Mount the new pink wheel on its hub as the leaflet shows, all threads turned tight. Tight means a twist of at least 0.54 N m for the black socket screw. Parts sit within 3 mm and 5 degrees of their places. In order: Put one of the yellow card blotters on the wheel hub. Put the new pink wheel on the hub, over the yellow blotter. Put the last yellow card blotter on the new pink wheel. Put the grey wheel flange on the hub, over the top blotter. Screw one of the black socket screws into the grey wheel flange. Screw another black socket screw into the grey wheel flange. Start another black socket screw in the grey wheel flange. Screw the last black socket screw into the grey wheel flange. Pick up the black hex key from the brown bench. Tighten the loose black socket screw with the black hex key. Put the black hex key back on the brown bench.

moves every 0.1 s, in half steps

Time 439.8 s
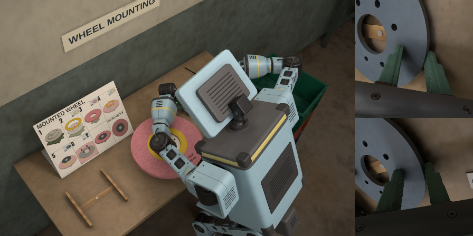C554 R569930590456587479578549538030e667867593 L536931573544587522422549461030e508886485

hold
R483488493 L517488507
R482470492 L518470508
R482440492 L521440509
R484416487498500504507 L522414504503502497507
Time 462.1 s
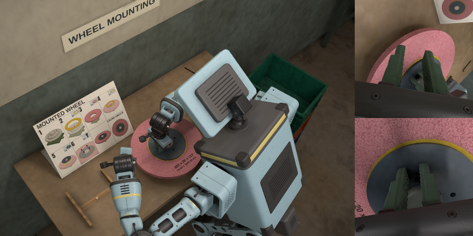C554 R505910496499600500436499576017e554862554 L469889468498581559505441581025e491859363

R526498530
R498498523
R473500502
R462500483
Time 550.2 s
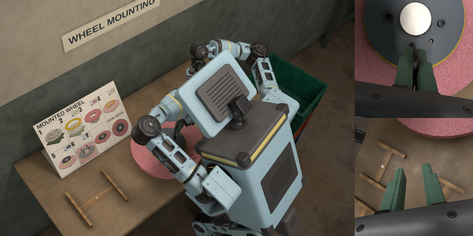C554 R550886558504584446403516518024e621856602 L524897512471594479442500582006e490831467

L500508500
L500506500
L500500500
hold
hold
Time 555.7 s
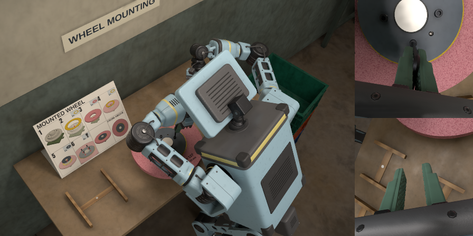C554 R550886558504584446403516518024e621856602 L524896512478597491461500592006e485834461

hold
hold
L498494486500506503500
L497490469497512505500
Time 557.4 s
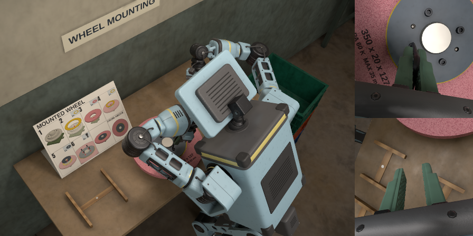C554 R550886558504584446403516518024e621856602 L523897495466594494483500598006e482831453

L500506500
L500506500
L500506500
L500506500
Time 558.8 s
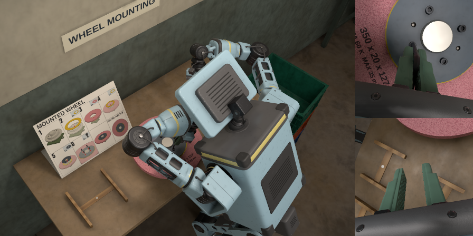C554 R550886558504584446403516518024e621856602 L523898496466594494483500598006e482831454

hold
L503504500
L504504502
L504502502
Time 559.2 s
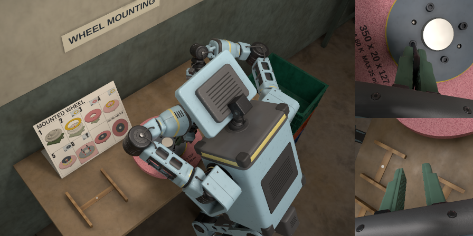C554 R550886558504584446403516518024e621856602 L524899496466594494483500598006e482832455

L503500500502500499500
L500500500502500493500
L497500500501500489500
L496502498502500487500
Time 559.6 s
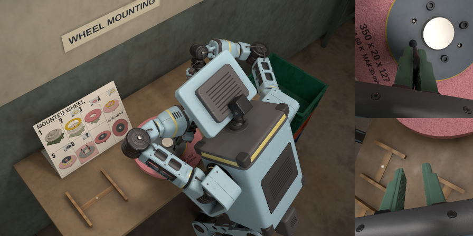C554 R550886558504584446403516518024e621856602 L524898496471596495483500598006e481833453

L493502498504500486500
L493504498
hold
hold
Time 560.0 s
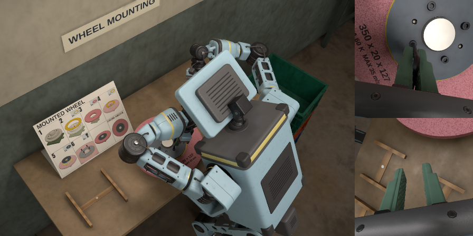C554 R550886558504584446403516518024e622856602 L523899495476597496483500598006e478835448

L499502498500510500500
L499502498500518500500
L499502498500520500500
L500502500500520500500
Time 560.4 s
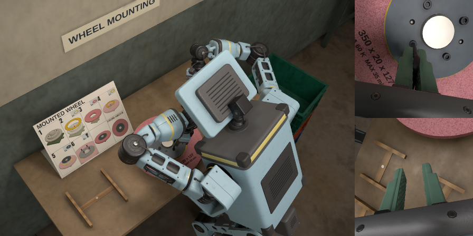C554 R550886558504584446403516518024e622856602 L523899495475597499495499600006e478835447

L498502501499520498500
L498502501499522498500
L500502500500522500500
L502502499500522500500
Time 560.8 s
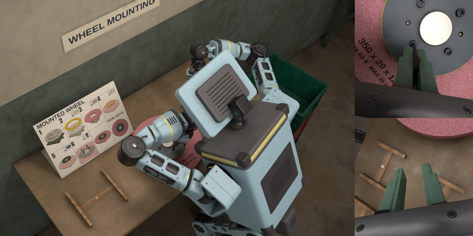C554 R550886558504584446403516518024e621856602 L523899495476597503511500599006e477836446

L502502499500520500500
L502502499500520500500
L499502498499522498500
L499502498499522498500
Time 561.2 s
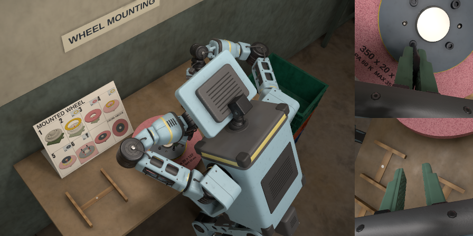C554 R550886558504584446403516518024e621856602 L523899495477597507526500596006e476837444

L499502498500520500500e496500490
L500502500500520500500
L500502500500520500500
L500502500499522498500
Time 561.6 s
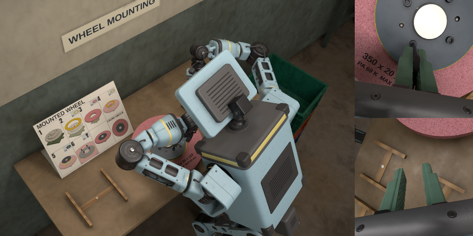C554 R550886558504584446403516518024e622856602 L523899495477597510541500591006e475837442

L500502500499522498500
L500502500500520500500
L499502498500520500500
L500502497500522500500
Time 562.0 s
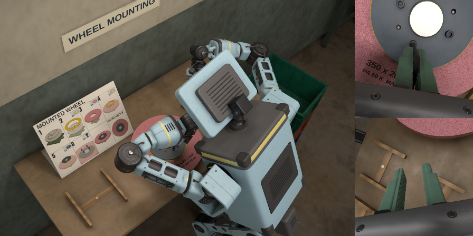C554 R550886558504584446403516518024e622856602 L522899495479597514555500584006e474839440

L499502498499522498500
L500502500499520498500
L500502500500520500500e498498489
L500502500500520500500
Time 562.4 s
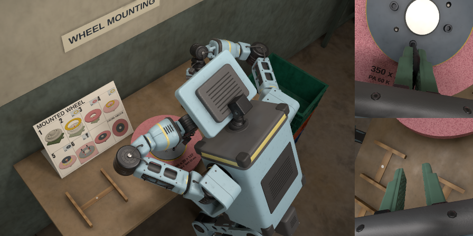C554 R550886558504584446403516518024e622856602 L522899494482597517567500574006e473839437

L500502500499520498500
L500502500499520498500
L500502500500522500500
L500502500500522500500
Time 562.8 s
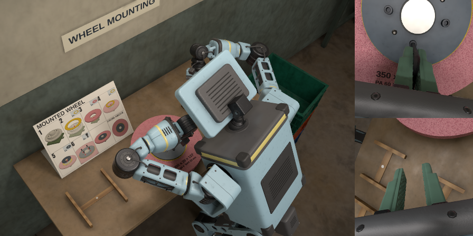C554 R550886558504584446403516518024e621856602 L522899494484597519578500563006e473840435

L500502500500522500500
L500502500499520498500
L500502500499520498500
L500502500500522500500
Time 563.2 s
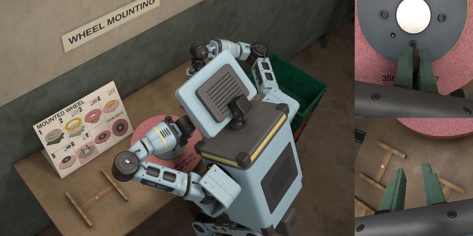C554 R550886558504584446403516518024e621856602 L522899494487597521587500550006e472842432

L499502498502522499500
L499502498500520497500
L500502500499520498500
L501502502498520501500
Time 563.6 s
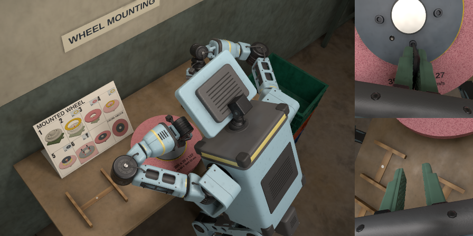C554 R550886558504584446403516518024e621856602 L522899494491597523593500536006e471844429

L500502500500520500500e499502490
L498502501499522498500
L500502500499522498500
L500502500500520500500
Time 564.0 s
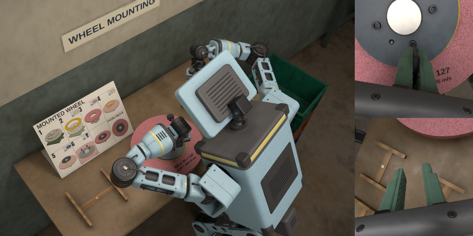C554 R550886558504584446403516518024e621857602 L522899494495597524598500520006e471844427

L500502500500520500500
L500502500499520498500
L500502500499522498500
L500502500500522500500
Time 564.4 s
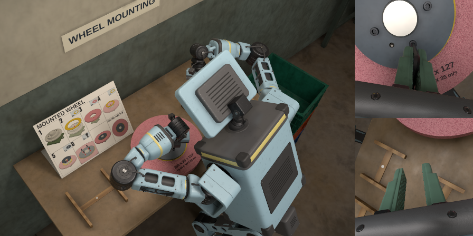C554 R550886558504584446403516518024e621857602 L521899494499597524600500505006e470846425

L500502500500520500500
L500502500499518498500e498504491
L500502500499512498500
hold
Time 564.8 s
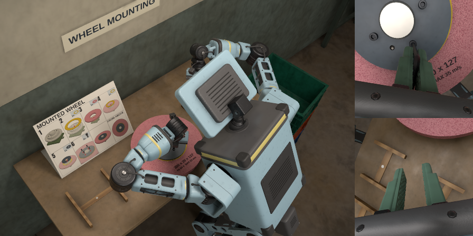C554 R550886558504584446403516518024e621856602 L521899494501597524600500494006e470847423

hold
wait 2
L503502500500496500500
L503500500500494500500
L500496500
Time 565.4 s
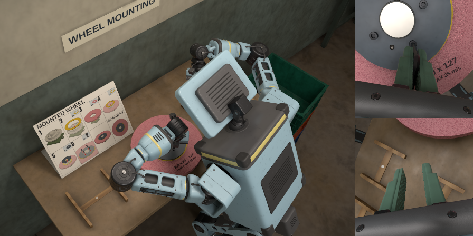C554 R550886558504584446403516518024e621856602 L522899494500597524600501496006e470846424

L500490500
L500488500
L500490500
hold
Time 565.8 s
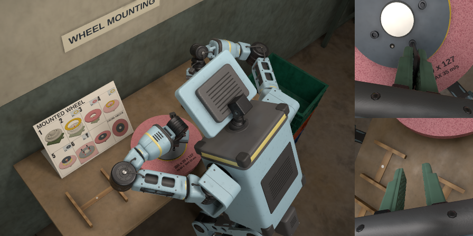C554 R550886558504584446403516518024e621856602 L522897494501597524600500496006e470845423

hold
hold
L498494504500494500500
L495488507500488500500
L489490509500478500500
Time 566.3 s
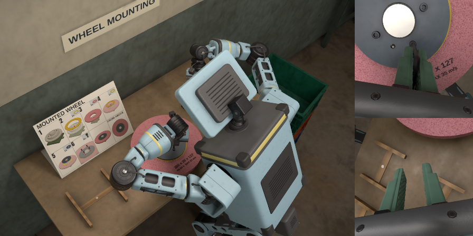C554 R550886558504584446403516518024e621856602 L521895495500597524600500501006e470844424

L485496510503470500500e505486506
L483498514503466500500
L485498516501464502500
L485500516501462502500
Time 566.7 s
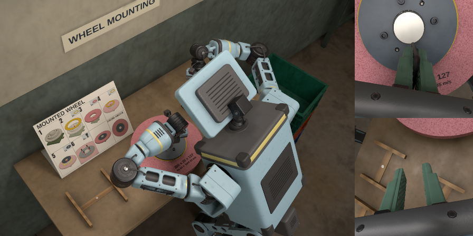C554 R550886558504584446403516518024e621857602 L518895498493597524597500525006e471842426

L483500514503462500500
L484498512503462500500
L486498512501462502500
L489498512501462502500
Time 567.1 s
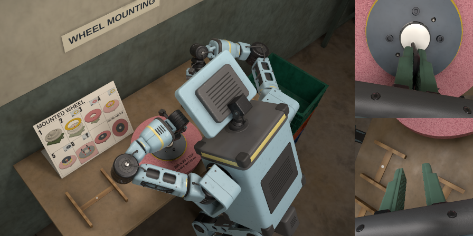C554 R550886558504584446403516518024e621857602 L514895500486596523586500552006e472841430

L489500509501462502500e506486519
L492500507501462502500e508484522
L494500505501462502500e508484522
L495500504501462502500e508488522
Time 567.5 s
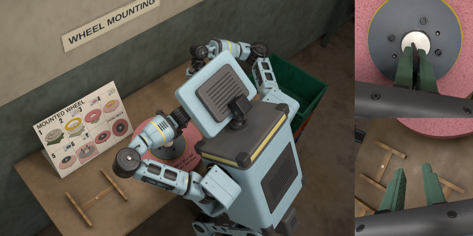C554 R550886558504584446403516518024e621856602 L513895502479596519567500574006e473838434

L497498503501462502500
L501500502500462503500
L503500500500464503500
L503500497501464502500
